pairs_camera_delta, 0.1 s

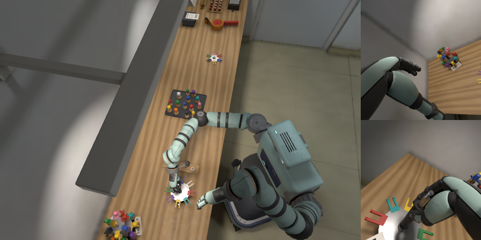R -7 368 1294, 35 58 74, -35 81 -47, 12, tips 13 25 104, 17 49 106, 3 51 105. L 111 278 822, 6 49 87, 95 -29 10, 81, tips 13 10 103, 18 -89 104, 3 -90 105. Base. Camera 1498, -6 -49 -87

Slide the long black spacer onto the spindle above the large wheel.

R: position x=+0 y=+3 z=+6 rotation rx=+0.0 ry=+0.0 rz=+0.1 grip=-12 thumb thumb_x=+1 thumb_y=+12 thumb_z=-3 index index_x=+0 index_y=-8 index_z=-3 middle middle_x=+0 middle_y=-4 middle_z=-2 | L: position x=+0 y=+0 z=+0 rotation rx=+0.0 ry=+0.1 rz=+0.0 | base forward=+0 left=+0 turn_left=+0.0
